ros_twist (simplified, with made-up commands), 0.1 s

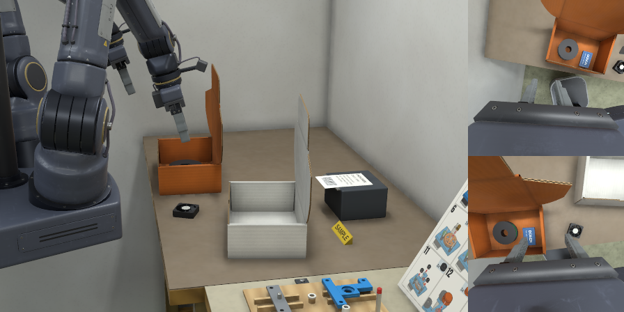R 393 3 1016, 23 -11 -97, -42 -91 0, 76. L 371 271 1076, 29 -9 -95, -28 -96 0, 35. Base. Camera -292 -1323 1459, 50 80 -32, 85 -53 0

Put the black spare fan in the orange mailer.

right_twist: {linear: {x: -0.002, y: -0.003, z: 0.001}, angular: {x: 0.00, y: 0.00, z: 0.00}}
right_gripper: {position: 0.076}
left_twist: {linear: {x: -0.002, y: -0.003, z: 0.002}, angular: {x: 0.00, y: 0.00, z: 0.00}}
left_gripper: {position: 0.035}
cmd_vel: {linear: {x: -0.047, y: 0.073}, angular: {z: -0.55}}
